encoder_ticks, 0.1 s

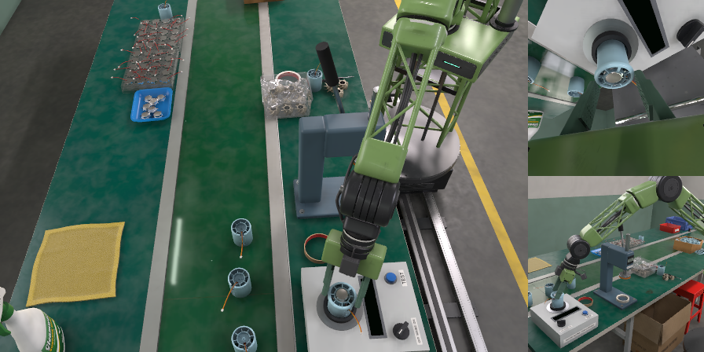R joints -17 54 76 0 25 0, 1084 309 887, 41 12 -90, -29 96 0, 58. Torso joints 610. Base. Camera 1426 448 1738, -45 -43 -78, -64 76 -5
1857,2657,2914,2045,2333,2050,58,610,0,0,2048

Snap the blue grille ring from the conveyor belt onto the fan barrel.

1857,2657,2915,2045,2332,2050,72,610,0,0,2048
